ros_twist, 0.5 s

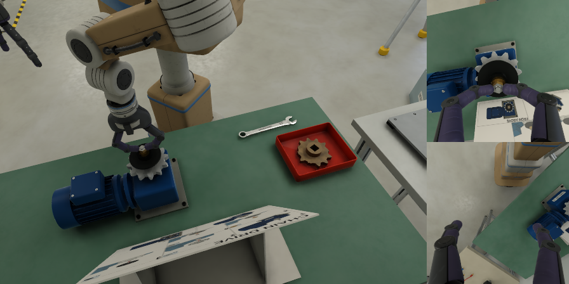R 362 -191 339, 0 0 -100, 0 100 0, 126, tips 0 -74 146, 0 74 147. L 361 183 170, 0 0 -100, -66 75 0, 13, tips 0 15 129, 0 -14 129. Base. Camera 604 595 718, -51 -38 -77, -54 84 -6

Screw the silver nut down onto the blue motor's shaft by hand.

right_twist: {linear: {x: 0.000, y: 0.000, z: 0.000}, angular: {x: 0.00, y: 0.00, z: 0.00}}
right_gripper: {position: 0.126}
right_thumb: {thumb_x: 0.000, thumb_y: 0.000, thumb_z: 0.000}
right_index: {index_x: 0.000, index_y: 0.000, index_z: 0.000}
left_twist: {linear: {x: 0.001, y: 0.000, z: 0.000}, angular: {x: 0.00, y: 0.00, z: -2.13}}
left_gripper: {position: 0.000}
left_thumb: {thumb_x: 0.000, thumb_y: -0.020, thumb_z: -0.012}
left_index: {index_x: 0.000, index_y: 0.027, index_z: -0.020}
cmd_vel: {linear: {x: 0.000, y: 0.000}, angular: {z: 0.000}}
